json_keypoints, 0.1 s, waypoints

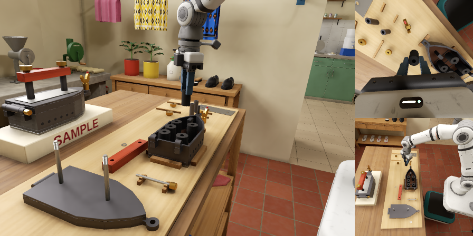R 616 -89 962, 1 0 -100, -87 49 -1, 28. Camera 175 529 1139, 57 -75 -34, -78 -62 5
{"arm": {"points": [615.1, -88.3, 1081.9, 637.4, -100.7, 962.2, 595.3, -76.9, 961.7]}}

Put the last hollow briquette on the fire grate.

{"arm": {"points": [564.8, -26.3, 1088.3, 584.6, -37.4, 968.5, 546.9, -15.5, 968.1]}}
